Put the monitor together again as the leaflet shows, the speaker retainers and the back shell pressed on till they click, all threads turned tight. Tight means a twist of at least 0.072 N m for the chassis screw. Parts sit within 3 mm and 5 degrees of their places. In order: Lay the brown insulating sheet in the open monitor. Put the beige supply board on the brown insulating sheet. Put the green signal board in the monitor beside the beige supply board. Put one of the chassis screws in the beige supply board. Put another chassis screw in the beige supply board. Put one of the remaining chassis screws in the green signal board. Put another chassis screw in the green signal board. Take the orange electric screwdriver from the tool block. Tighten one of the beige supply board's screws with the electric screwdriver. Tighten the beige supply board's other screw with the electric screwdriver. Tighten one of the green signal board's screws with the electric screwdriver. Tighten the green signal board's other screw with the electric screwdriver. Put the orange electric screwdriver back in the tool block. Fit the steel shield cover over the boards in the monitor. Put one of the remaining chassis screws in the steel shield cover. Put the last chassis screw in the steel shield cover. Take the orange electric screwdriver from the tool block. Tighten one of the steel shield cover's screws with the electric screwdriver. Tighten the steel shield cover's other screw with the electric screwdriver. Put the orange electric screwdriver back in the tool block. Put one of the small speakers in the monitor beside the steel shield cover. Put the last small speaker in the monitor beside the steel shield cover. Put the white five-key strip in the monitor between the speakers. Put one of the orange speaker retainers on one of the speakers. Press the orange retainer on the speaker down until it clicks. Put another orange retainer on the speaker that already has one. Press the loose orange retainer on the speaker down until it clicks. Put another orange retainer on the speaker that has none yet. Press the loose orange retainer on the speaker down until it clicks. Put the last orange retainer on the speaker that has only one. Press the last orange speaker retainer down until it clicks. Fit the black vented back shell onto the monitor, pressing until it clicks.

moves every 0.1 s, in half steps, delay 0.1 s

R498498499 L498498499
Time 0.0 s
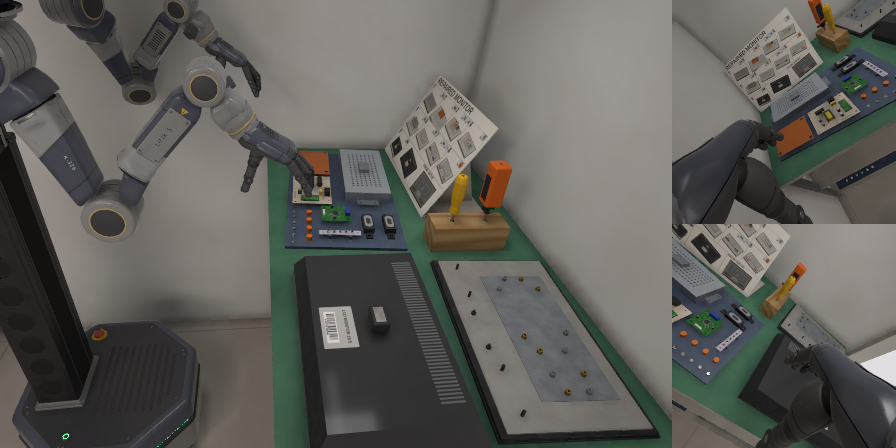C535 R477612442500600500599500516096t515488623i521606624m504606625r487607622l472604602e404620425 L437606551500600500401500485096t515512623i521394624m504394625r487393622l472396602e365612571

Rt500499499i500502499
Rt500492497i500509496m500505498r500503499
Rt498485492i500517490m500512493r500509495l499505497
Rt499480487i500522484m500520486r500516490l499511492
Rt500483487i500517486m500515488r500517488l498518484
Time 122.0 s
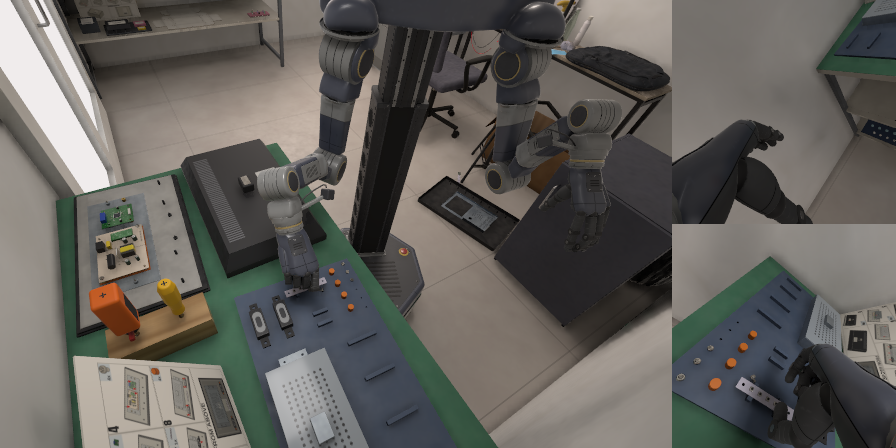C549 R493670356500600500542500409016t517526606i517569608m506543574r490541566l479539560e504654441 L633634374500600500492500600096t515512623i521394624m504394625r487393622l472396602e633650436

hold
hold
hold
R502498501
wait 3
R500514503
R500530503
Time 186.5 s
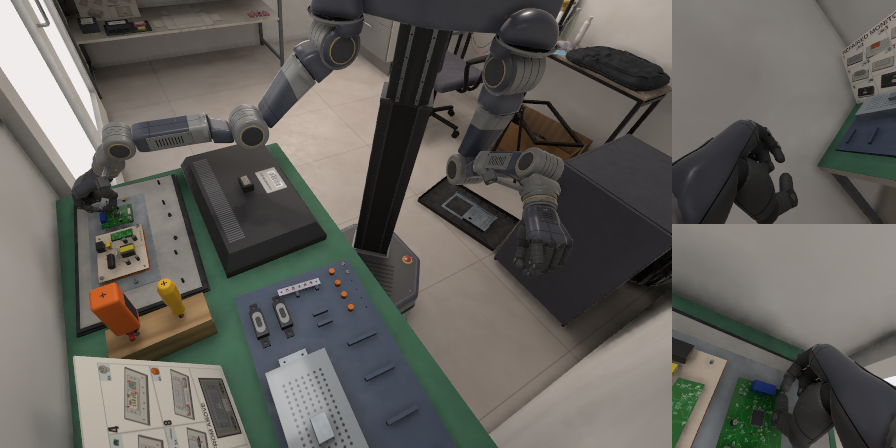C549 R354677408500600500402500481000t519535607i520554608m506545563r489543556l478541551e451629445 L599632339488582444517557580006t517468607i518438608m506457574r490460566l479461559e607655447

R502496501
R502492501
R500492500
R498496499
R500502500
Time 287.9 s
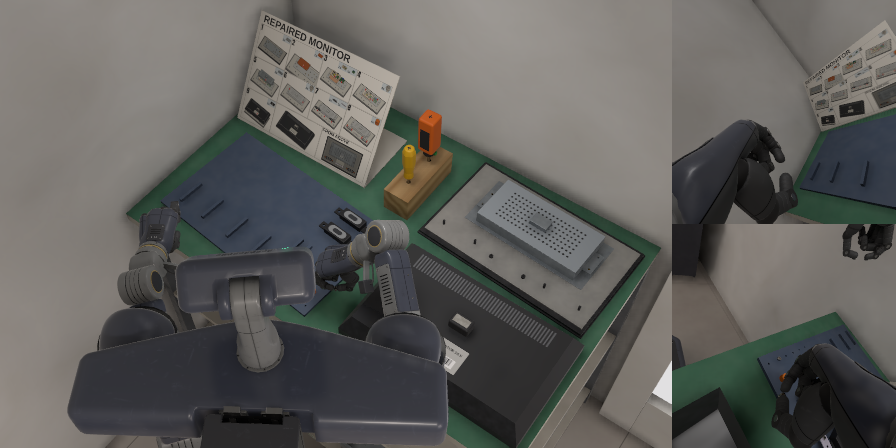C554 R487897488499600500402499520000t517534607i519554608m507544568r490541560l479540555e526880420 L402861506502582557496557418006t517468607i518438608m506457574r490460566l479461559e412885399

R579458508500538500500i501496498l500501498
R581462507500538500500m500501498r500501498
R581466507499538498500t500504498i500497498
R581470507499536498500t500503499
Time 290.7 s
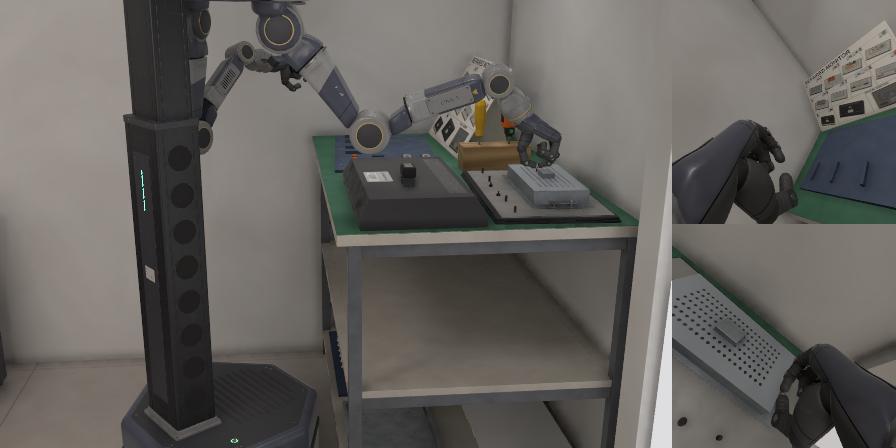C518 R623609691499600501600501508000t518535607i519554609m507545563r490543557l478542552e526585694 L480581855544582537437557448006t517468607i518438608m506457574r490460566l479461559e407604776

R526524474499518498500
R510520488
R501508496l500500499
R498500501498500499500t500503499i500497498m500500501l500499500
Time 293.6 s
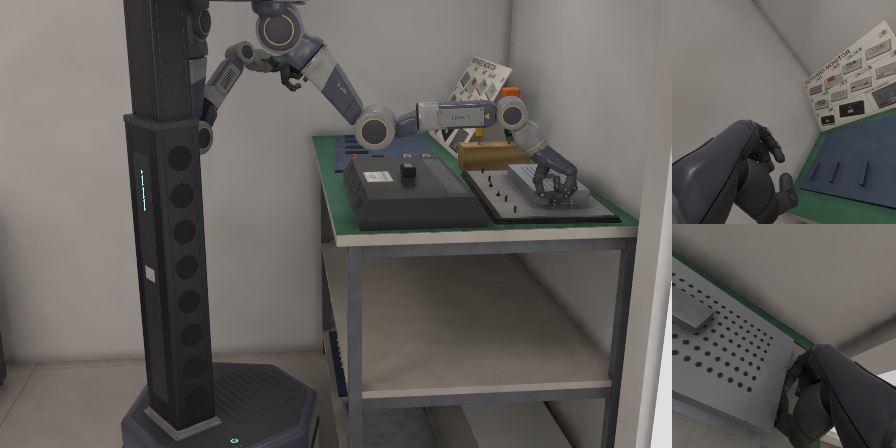C518 R630626686500600500600500493000t518535607i519554608m507544567r490541560l479540554e527583694 L480581855544582537437557448006t517468607i518438608m506457574r490460566l479461559e407604776

hold
Rt500501499i501498499
Rt500500501i500499500
Rt500498500i500502500
Rt500497501i499503500
Rt500495500i499505500
Rt500497500i499504500
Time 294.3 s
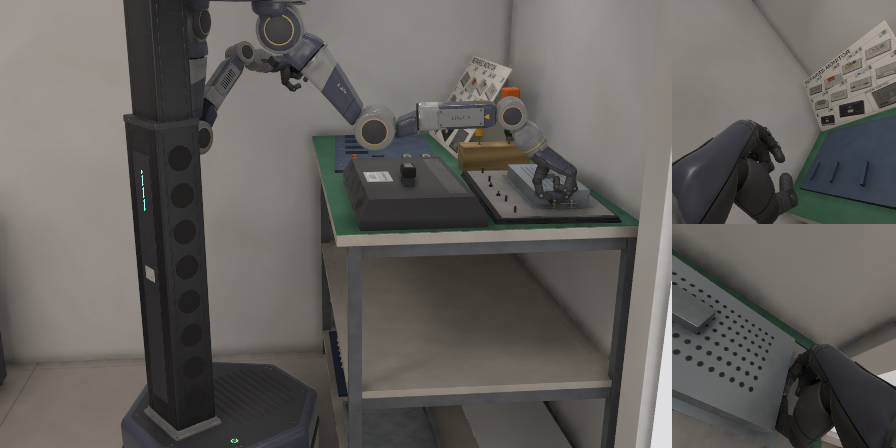C518 R630627686500600500600500493002t518533607i519556608m507544567r490541560l479540554e527583694 L480581855544582537437557448006t517468607i518438608m506457574r490460566l479461559e407604776

hold
hold
R498492499
R496480499
R496464499
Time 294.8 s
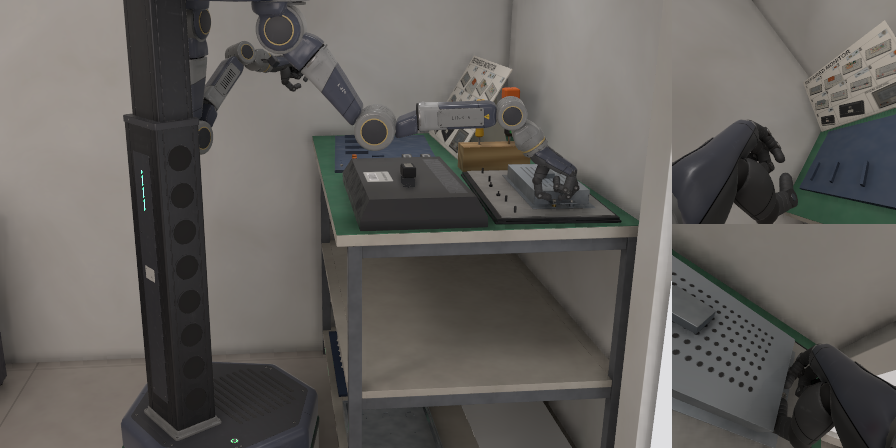C518 R630626686500600500600500493006t518530607i518559608m507544567r490541560l479540554e527583694 L480581855544582537437557448006t517468607i518438608m506457574r490460566l479461559e407604776

R498450499t500502500i500502500m500500502r500500502l500500502
R498448499m500500505r500500503l500500503
R498458501t500502499i500501499m500500505r500501503l500500503
R498474501m500500505r500500502l500500503
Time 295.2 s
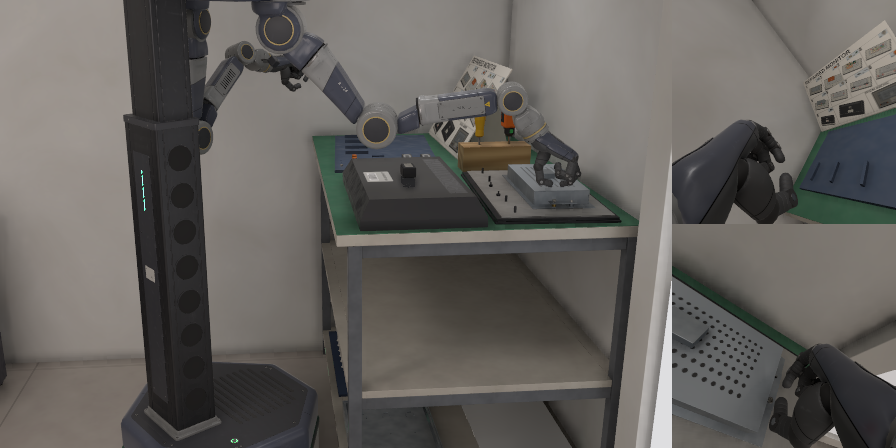C518 R630617686500600500600500493006t518532607i518561608m507544569r490541561l478540556e529582694 L480581855544582537437557448006t517468607i518438608m506457574r490460566l479461559e407604776

Rm500500502r500500502
Rm500500502
Rr500500502l501500501
hold
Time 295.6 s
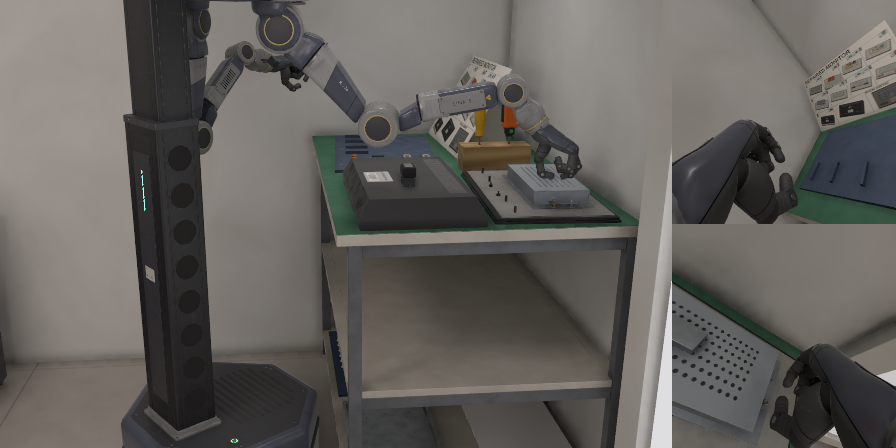C518 R630614686500600500600500493005t518533606i518561608m507543574r490541564l478540559e529582694 L480581855544582537437557448006t517468607i518438608m506457574r490460566l479461559e407604776

Rr500499501
Rr500499501l500499501
L499502498499502502500
L502504492501506504500
L507510483503512509500
L512516474504518514500
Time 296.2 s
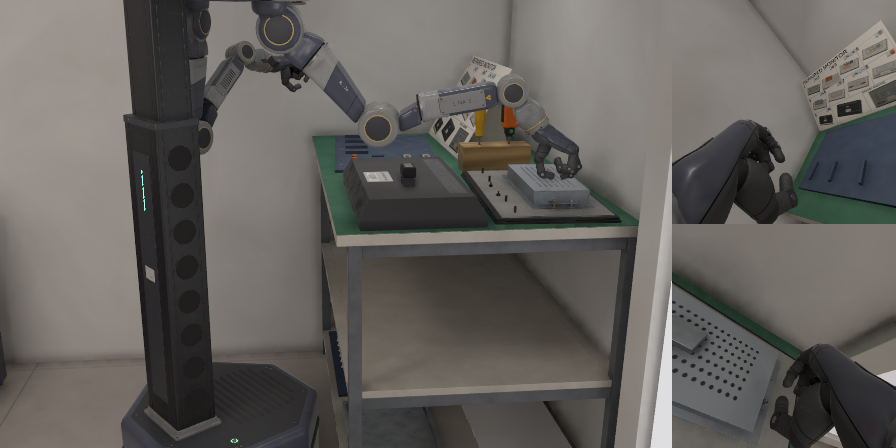C518 R630614686500600500600500493005t518533606i518561608m507543574r490540566l478539560e529582694 L481581854543583536435556449006t517468607i518438608m506457574r490460566l479461559e407604776

L516520467504522516500
L517522463505526518500
L518524461505528520500
L520524462503528520500
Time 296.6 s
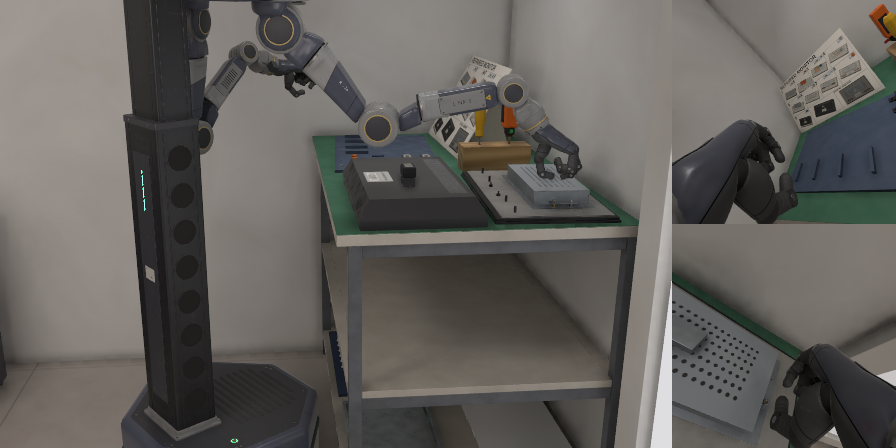C518 R630614686500600500600500493005t518533606i518561608m507543574r490540566l478539560e529582694 L484586847539586533421549463006t517468607i518438608m506457574r490460566l479461559e407604777

L520524462503530520500
L520524462503530520500
L520524460501530517500
L521526458501530517500
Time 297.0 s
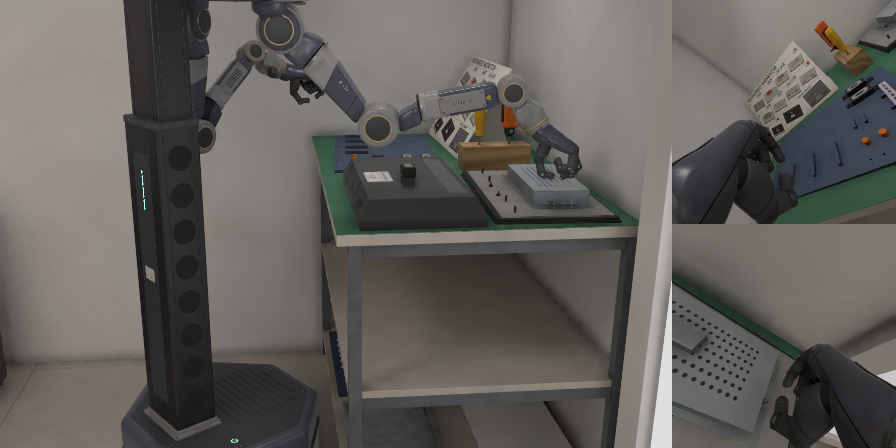C518 R630614686500600500600500493005t518533606i518561608m507543574r490540566l478539560e529582694 L489591839532591527409537483006t517468607i518438608m506457574r490460566l479461559e409604780

R496496499 L520524460501532517500
L521524458499532516500
L520526460499532516500
L521528458499534518500
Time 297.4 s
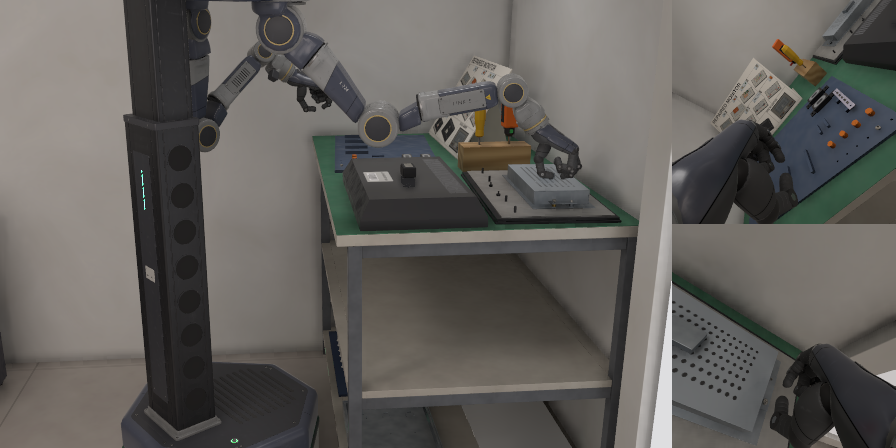C518 R630614686500600500600500493005t518533606i518561608m507543574r490540566l478539560e529582694 L494597829525594521403525505006t517468607i518438608m506457574r490460566l479461559e411604785

L521526458497534516500
L523526459497534516500
L523526459497534516500
L521526458496534513500
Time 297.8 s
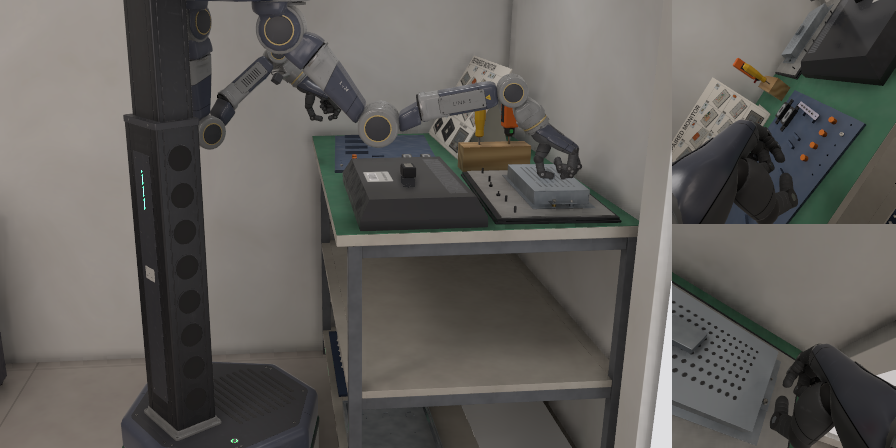C518 R630614686500600500600500493005t518533606i518561608m507543574r490540566l478539560e529582694 L499604820517597515405512530006t517468607i518438608m506457574r490460566l479461559e414603792

L520526460494534513500
L520524460494534513500
L520524460495534511500
R498498501 L521526458495534511500
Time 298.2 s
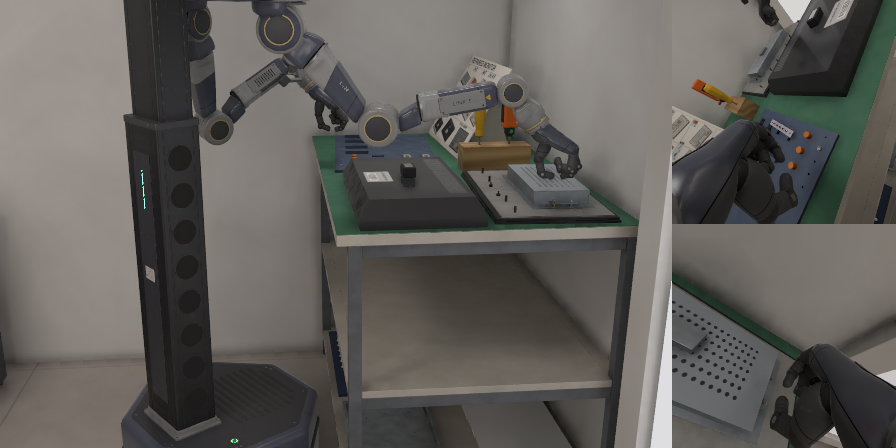C518 R630614686500600500600500493005t518533606i518561608m507543574r490540566l478539560e529582694 L503610811509599508415504553006t517468607i518438608m506457574r490460566l479461559e420600798

L520526460493532510500
L519526464493530510500
L515528471494524507500
L507530483497514503500
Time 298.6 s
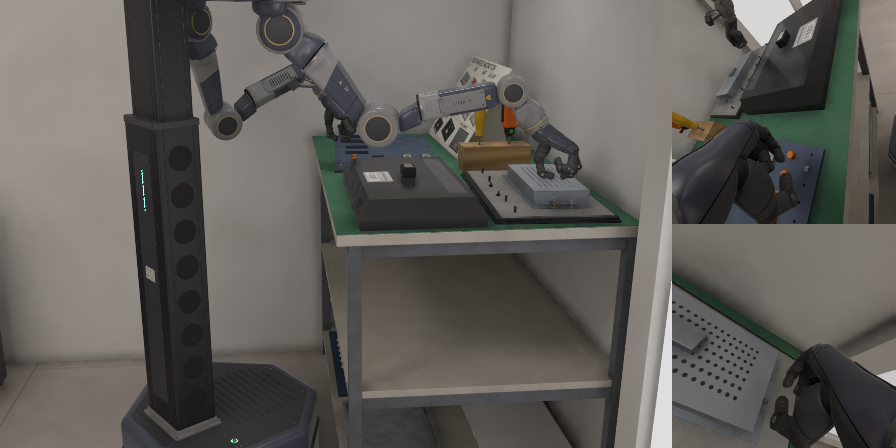C518 R630614686500600500600500493005t518533606i518561608m507543574r490540566l478539560e529582694 L508616802502600502431500572006t517468607i518438608m506457574r490460566l479461559e426597803

L500524494498506501500
L497512497
hold
hold
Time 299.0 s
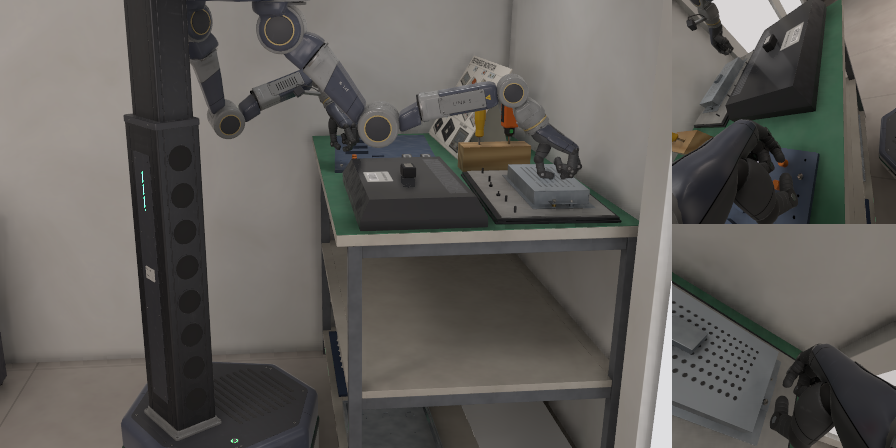C518 R630614686500600500600500493005t518533606i518561608m507543574r490540566l478539560e529582694 L509621799500600500436500577006t517468607i518438608m506457574r490460566l479461559e427597803

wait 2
L498498501
L495498503
hold
L498498501
